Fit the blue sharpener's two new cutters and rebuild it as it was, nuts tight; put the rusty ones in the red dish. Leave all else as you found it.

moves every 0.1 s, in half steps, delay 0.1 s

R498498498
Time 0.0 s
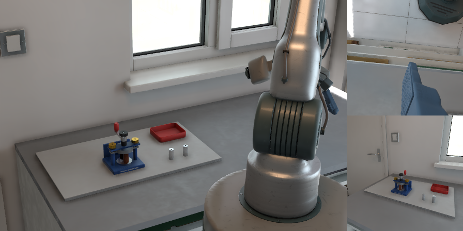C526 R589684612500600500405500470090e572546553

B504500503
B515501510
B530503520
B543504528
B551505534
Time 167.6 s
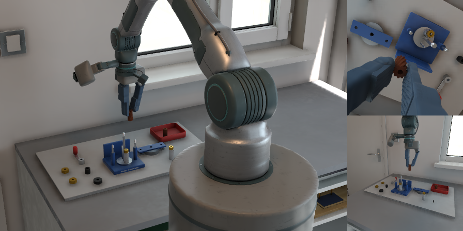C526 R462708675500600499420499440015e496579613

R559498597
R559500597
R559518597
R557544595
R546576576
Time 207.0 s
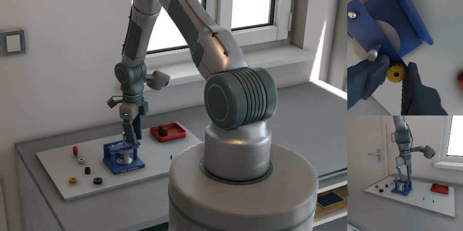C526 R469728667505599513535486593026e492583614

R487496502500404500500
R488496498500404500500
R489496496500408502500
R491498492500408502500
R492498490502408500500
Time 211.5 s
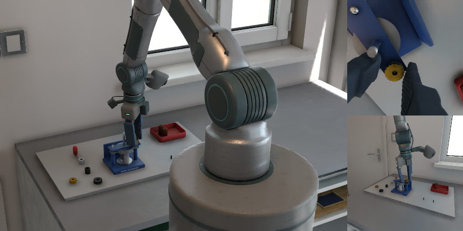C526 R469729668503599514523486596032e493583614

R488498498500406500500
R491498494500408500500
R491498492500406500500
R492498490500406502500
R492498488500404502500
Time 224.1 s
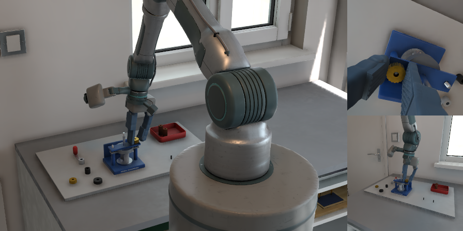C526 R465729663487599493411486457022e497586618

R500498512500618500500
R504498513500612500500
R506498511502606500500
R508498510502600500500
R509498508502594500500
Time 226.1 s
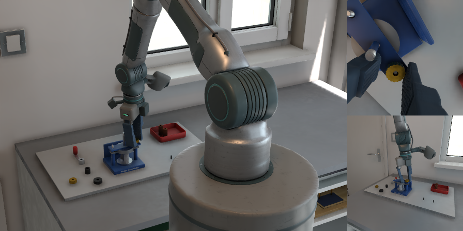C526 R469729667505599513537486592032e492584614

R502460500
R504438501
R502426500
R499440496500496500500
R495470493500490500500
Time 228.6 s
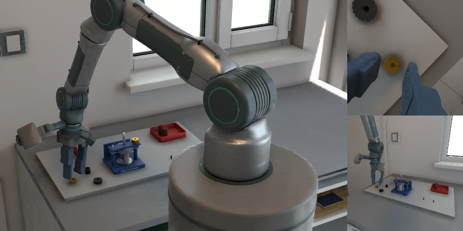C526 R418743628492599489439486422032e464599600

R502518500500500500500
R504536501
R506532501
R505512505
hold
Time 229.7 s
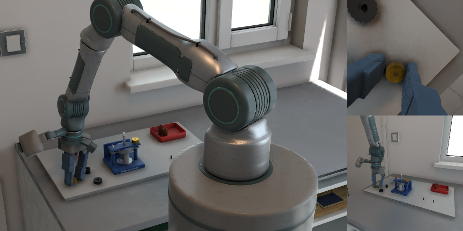C526 R419749629492599488439486422022e463604602

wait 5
R502494500
hold
hold
hold
R504478499
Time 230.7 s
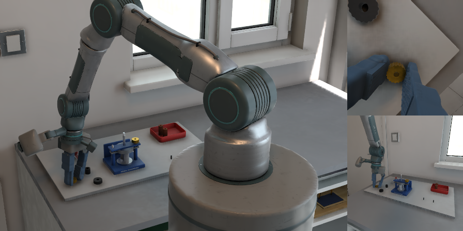C526 R418749629492599488439486422022e464604602

R504452499500496500500
R511418504500478500500
R522398512500456500500
R536388523500424500500
R545392531498400498500
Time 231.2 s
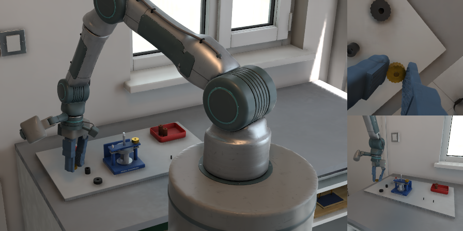C526 R420734630493599488452486413022e468592600

R550416536498388498500
R552444537498386498500
R552472537500386498500
R552490539502386498500
R550498538502384498500
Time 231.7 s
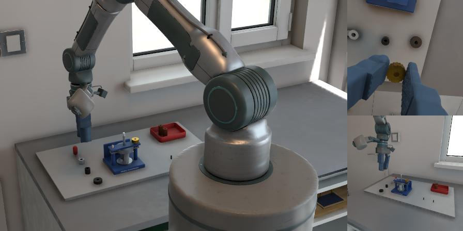C526 R432715639506599487546486412022e475581600

R550498538500386498500
R550498538503386496500
R550498538502386498500
R546496537502386498500
R546496537502392498500
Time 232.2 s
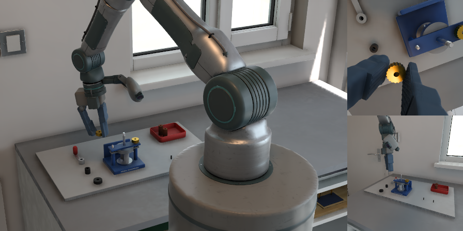C526 R445716650514599499599486498022e479580602

R535498529502412500500
R525496519502438500500
R515496509502468500500
R506498501500490500500
hold
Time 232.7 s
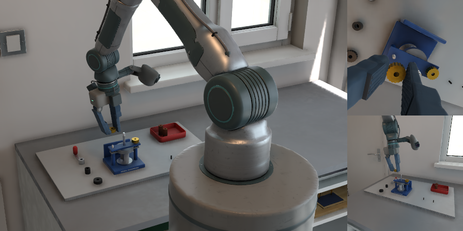C526 R453715657511599509578486561022e484576603

R500498498
hold
hold
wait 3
R500518498
R500538498
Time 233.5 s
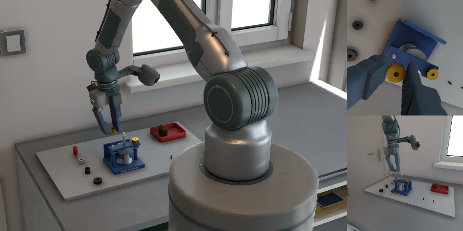C526 R453715657511599509578486562022e484577603

R502548498
R502544498
R502530498
R502516498
R502508498
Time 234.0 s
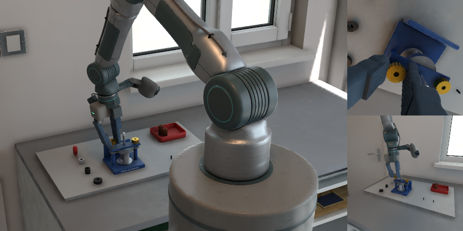C526 R453727657511599509577486562022e481584607

R502508498
hold
hold
hold
R505496495500548500500
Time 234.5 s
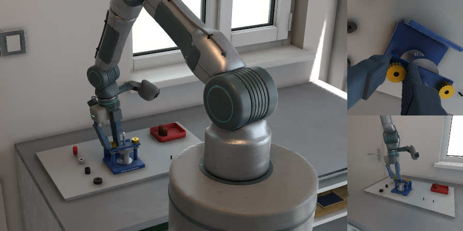C526 R453728656511599509578486562022e480586607

R506496489500596500500
R505496487500616500500
R503496486500618500500
R501496486500618500500
R498496487500618500500
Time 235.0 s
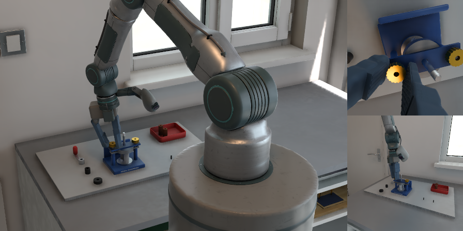C526 R453728654514599499598486490022e480588609

R494496489500618500500
R494496491500618500500
R491496492502618502500
R491496494502618502500
R490496498500618502500
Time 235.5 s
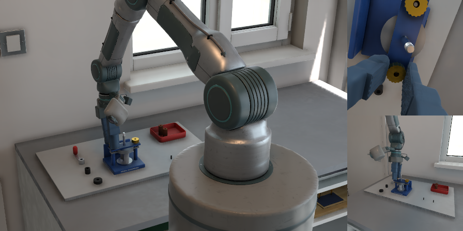C526 R451728652506599487536486408022e483589611

R490496500500610500510
R494496499500570500500
R501496496500520502500
R507496495500462502500
R511498494500418500500
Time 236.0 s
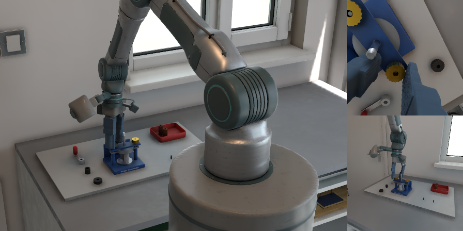C526 R449728651495599486465486407032e485587612

R513498496500398500500
R515498499500394500500
R514496503500394498500
R513498505500396498500
R511498508500396500500
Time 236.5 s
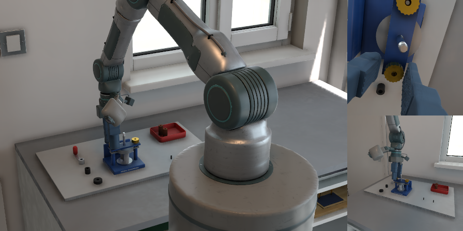C526 R452728651507599487548486413032e483588611

R508498510500404500481
R503496507502440498500
R500496502502484498500
R497498495500540500500
R498498491500582500500
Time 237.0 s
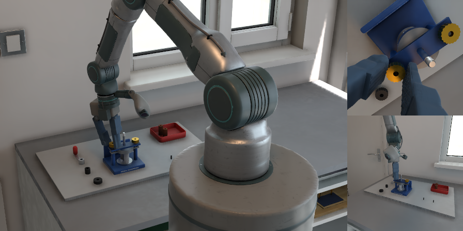C526 R453728653513599494590486460022e481588610

R496498491500602500500
R493498493500606500500
R491498494500606502500
R491498496502604502500
R490498498502604500500
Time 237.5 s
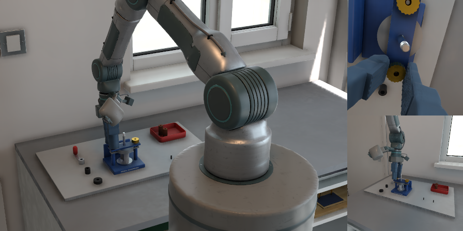C526 R451728651505599486528485405022e483589612

R492498500500598500510
R496498499500562502500
R500496498502514502500
R507496495502454500500
R511498494500406500500
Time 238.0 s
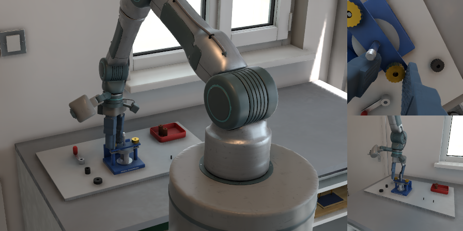C526 R449728651495599486465486407032e485587612

R515498497500384500500
R518498500500380498500
R515496505500380498500
R513498509500382498500
R512498511500382498500
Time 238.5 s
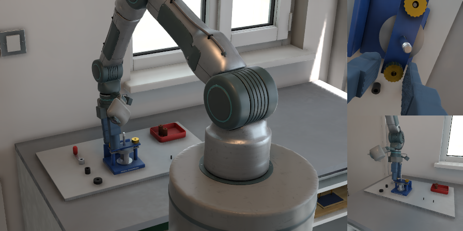C526 R452728651508599489558486420032e482588611

R510498512500382498500
R506496513500382500500
R501496515500382500500
R498498512502382500500
R494498511502390500481
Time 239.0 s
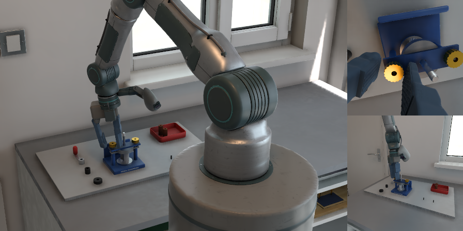C526 R454728655514599501598486515032e481587609

R495496505502432500500
R498496500502484500500
R503498493502546500500
R506498489500594500500
R505498487500616500500
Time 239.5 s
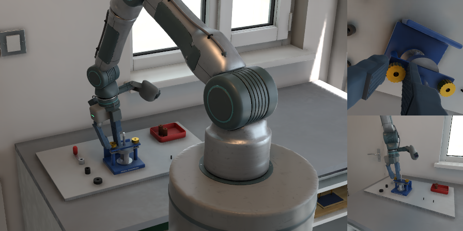C526 R453728656512599508585486551022e480586608

R503498484500618500500
R501498486500618502500
R497498485500618502500
R494498487500618502500
R492498488500618502500
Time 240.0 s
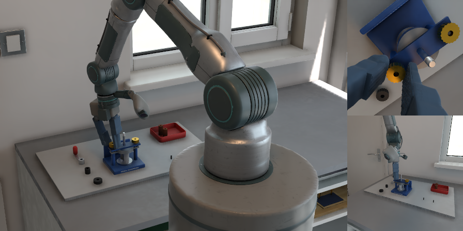C526 R453728653513599493585486449022e481588610

R489498492500618502500
R489498494500618502500
R488498498500618502500
R490498500500610500500
R494498501500570500500
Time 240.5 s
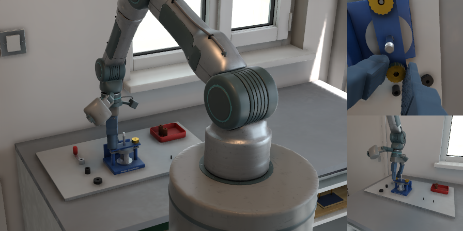C526 R450728651500599485494486401022e484588612

hold
R500498498502504500500
hold
hold
R500498498500498500510
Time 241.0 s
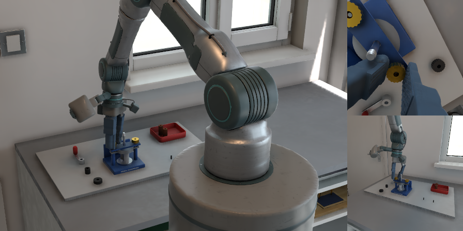C526 R449728651495599487463486408022e485588612

R503498496500490500500
R507498493500452500500
R512498492500408500500
R515496497500384500500
R516496501500382500500
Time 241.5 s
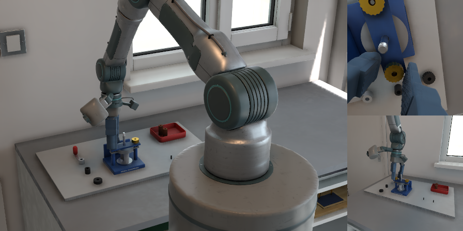C526 R450728651501599486507486401032e484588612

R515496505500382500500
R515498507500382498500
R512498511500382498500
R509498514500382498500
R505496515502382500500
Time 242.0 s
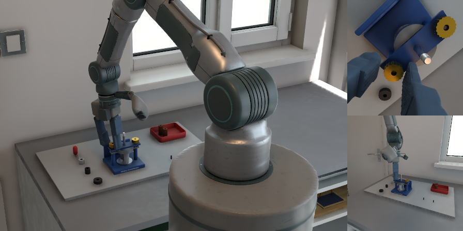C526 R454728653513599494591486461032e481588610

R501496515502382500500
R498498512502382498500
R494498511502390498481
R495496505500430500500
R498496500500482500500
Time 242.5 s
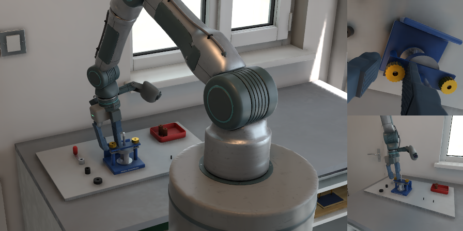C526 R453728657511599508580486559032e480586608

R503498493502546500500
R506498489502594500500
R505498487500616500500
R503498484500620502500
R501498486500620502500
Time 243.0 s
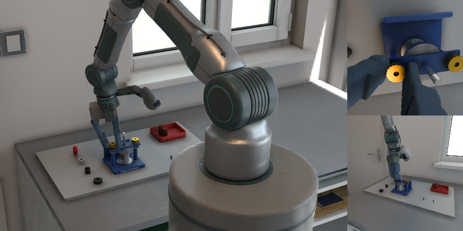C526 R453728655515599501599485501022e480587608

R497498485500620502500
R494498487500618502500
R492498488500618502500
R491498492500618502500
R491498494500618502500
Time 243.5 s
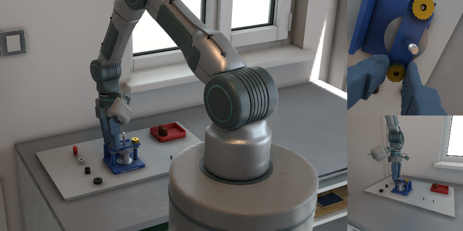C526 R452728652507599488546486412022e482589611

R488498498500618502500
R490498498500610500510
R494498499500570500500
R499498496500518500500
R507498493502454502500
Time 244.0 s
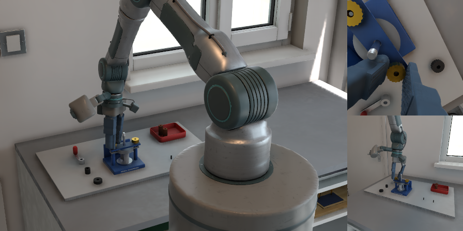C526 R449728651496599486464486408027e485588612

R513498494502406502500
R517498497500384500500
R516498501500380498500
R515496505500380498500
R513496509500382498500
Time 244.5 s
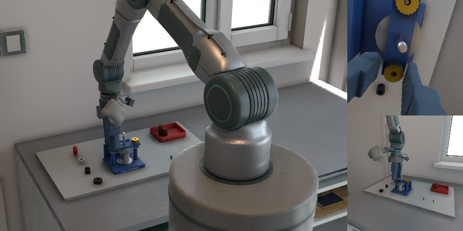C526 R452729651507599488549486414032e483588611

R512496511500382498500
R510498512500382498500
R506498513500382500500
R501498515502382500500
R497496514502382500500
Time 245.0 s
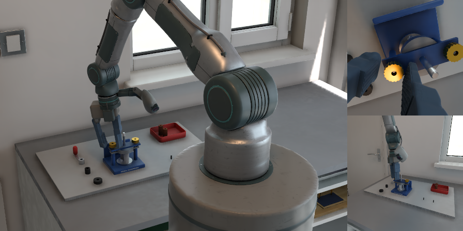C526 R454729655514599500599486504032e481588609

R494496511502390498481
R495496505502432498500
R498498500502484500500
R503498493500546500500
R506498489500592500500
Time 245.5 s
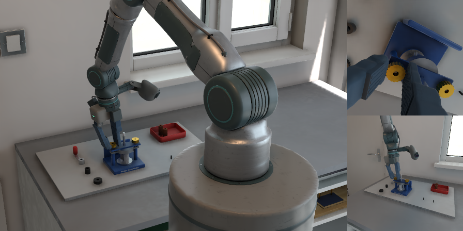C526 R453728656512599509581486557022e480586607

R505498487500614502500
R503498486500620502500
R501498486500620502500
R499498485500618502500
R494498487500618502500
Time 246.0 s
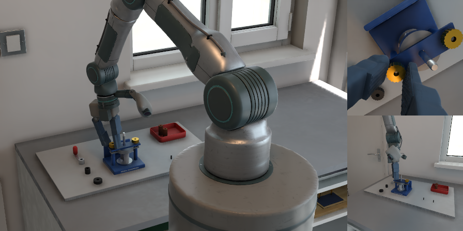C526 R453728653513599495590486459022e481588609

R492498488500618502500
R491498492500618502500
R491498494500618502500
R490498498500618500500
R490498498500610500510
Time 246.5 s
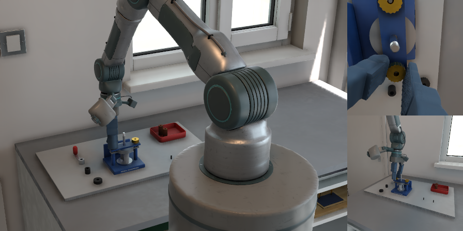C526 R450728651501599486505486401022e484589612

R494498499502570502500
R498498498502518502500
R507498495500456500500
R514498492500406500500
R517498497500384500500
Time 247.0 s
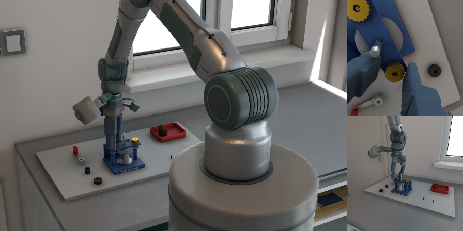C526 R450729651498599486486486402032e485588612

R516496501500380500500
R515496505500382498500
R513498507500382498500
R512498511500382498500
R509498514500382498500
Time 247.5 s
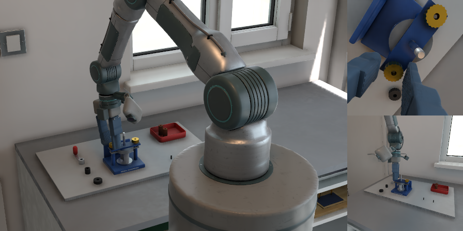C526 R453729652511599492581486443032e482588610

R505496515502382500500
R501496515502382500500
R498498512502382498500
R494498511502390498500
R495496505500430500500
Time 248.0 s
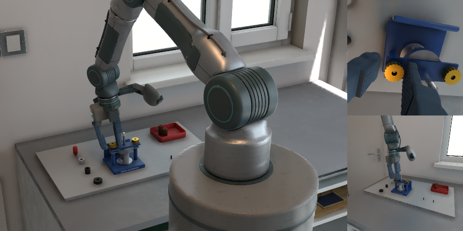C526 R453729656513599506588486545032e480586608

hold
R502498498502498500500
hold
hold
R500496498500500500481
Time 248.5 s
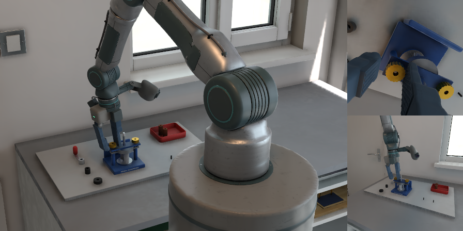C526 R453729657511599509577486562032e480586607

R501498496500508500500
R503498494500548500500
R506498489500592500500
R505498487500616502500
R503498486500620502500
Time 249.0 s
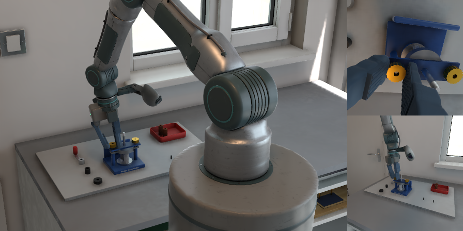C526 R453729655514599504596485522022e480587608

R501498486500618502500
R498498487500618500500
R494498487500618500500
R494498489500618502500
R491498492500618502500
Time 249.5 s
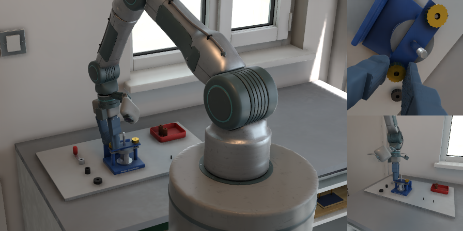C526 R452729652510599490564486424022e481589610

R491498494500618502500
R491498496500618502500
R490498498500610502510
R494498499500570500500
R499498496500518500500
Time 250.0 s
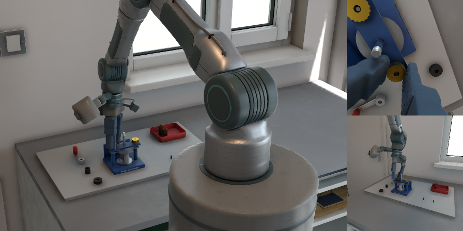C526 R449729651496599486468486406023e485588612

R505498495502456500500
R513498494500406500500
R517498497500384500500
R516498501500380500500
R515496505500382500500
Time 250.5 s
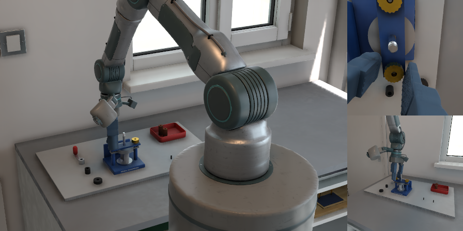C526 R451729651504599487529486405032e484588612

R515496507500382498500
R512496511500382498500
R508498512500382498500
R505498515500382498500
R501498515502382500500
